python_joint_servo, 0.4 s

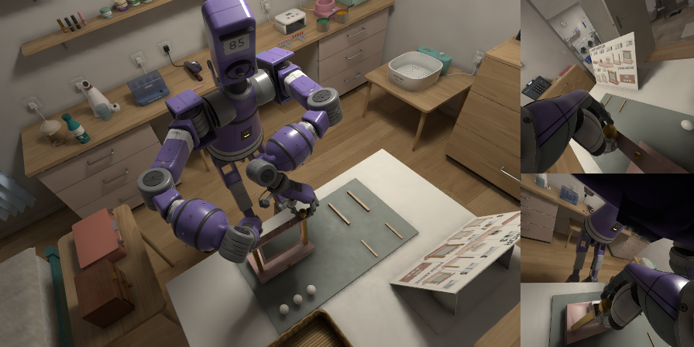R joints 122 47 -102 72 131 -102 -112, 474 -252 246, 0 0 -100, -76 65 0, 23, tips 15 27 124, 24 64 126, 7 66 125, -10 40 66. L joints 123 -4 -99 82 78 -111 138, 488 -62 247, 0 0 -100, -55 -83 0, 23, tips 15 -27 125, 24 -65 126, 6 -65 125, -10 -40 66. Torso joints 458. Base. Camera 935 -370 1087, -60 26 -75, 55 82 -15
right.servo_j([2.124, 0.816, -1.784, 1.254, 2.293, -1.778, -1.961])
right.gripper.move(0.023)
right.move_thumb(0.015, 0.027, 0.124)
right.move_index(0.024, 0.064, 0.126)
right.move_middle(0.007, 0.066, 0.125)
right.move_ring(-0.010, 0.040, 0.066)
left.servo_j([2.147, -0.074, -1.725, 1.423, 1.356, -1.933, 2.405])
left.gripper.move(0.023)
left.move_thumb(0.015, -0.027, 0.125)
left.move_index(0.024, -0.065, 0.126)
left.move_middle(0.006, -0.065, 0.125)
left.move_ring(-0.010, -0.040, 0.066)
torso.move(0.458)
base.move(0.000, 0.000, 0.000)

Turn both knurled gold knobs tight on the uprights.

right.servo_j([2.128, 0.908, -1.772, 1.338, 2.318, -1.628, -1.726])
right.gripper.move(0.004)
right.move_thumb(0.018, 0.056, 0.114)
right.move_index(0.022, 0.049, 0.120)
right.move_middle(0.006, 0.053, 0.120)
right.move_ring(-0.010, 0.040, 0.062)
left.servo_j([2.210, 0.002, -1.779, 1.590, 1.309, -1.772, 2.230])
left.gripper.move(0.003)
left.move_thumb(0.018, -0.058, 0.112)
left.move_index(0.021, -0.047, 0.120)
left.move_middle(0.005, -0.052, 0.119)
left.move_ring(-0.010, -0.041, 0.062)
